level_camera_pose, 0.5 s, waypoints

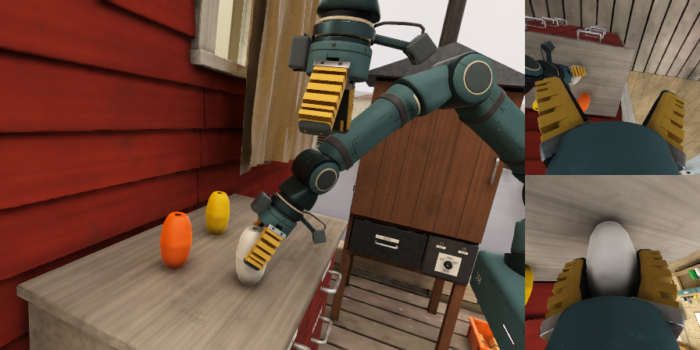R 14 271 560, -50 86 -6, 12 0 -99, 56. L 81 19 380, 0 100 0, -39 0 -92, 87. Camera 335, 3 21 98, 99 -13 0
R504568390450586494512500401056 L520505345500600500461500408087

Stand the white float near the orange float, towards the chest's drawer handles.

R503568390450586494512500401085
